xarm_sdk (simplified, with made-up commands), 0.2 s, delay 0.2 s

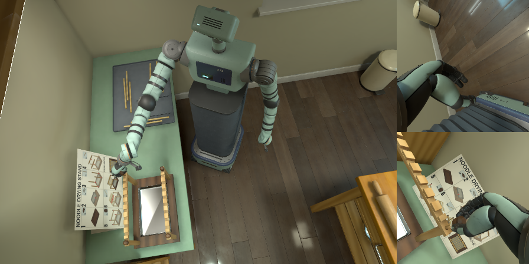R 678 -280 1080, 1 -4 -100, 76 -65 4, 14, tips 13 26 105, 18 52 105, 4 53 105. L 40 354 555, 5 -40 -91, 79 -55 28, 30, tips 13 -18 104, 17 -61 105, 3 -60 105. Base. Camera 824 275 2300, -36 -20 -91, -36 93 -6
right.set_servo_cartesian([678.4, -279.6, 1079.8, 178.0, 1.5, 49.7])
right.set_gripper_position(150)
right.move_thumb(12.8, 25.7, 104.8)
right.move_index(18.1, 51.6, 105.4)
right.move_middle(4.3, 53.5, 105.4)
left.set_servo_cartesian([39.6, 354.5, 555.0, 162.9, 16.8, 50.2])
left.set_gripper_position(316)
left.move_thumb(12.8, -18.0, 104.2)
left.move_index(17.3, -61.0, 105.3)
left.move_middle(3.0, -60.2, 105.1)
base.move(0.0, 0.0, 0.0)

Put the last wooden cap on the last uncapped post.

right.set_servo_cartesian([680.2, -279.4, 1066.5, 177.8, 0.6, 49.7])
right.set_gripper_position(0)
right.move_thumb(12.7, 33.6, 102.9)
right.move_index(17.8, 47.6, 104.3)
right.move_middle(4.3, 50.2, 104.5)
left.set_servo_cartesian([39.6, 354.3, 555.0, 162.9, 16.7, 50.2])
left.set_gripper_position(313)
left.move_thumb(13.0, -18.4, 104.2)
base.move(-0.1, -0.1, 0.0)
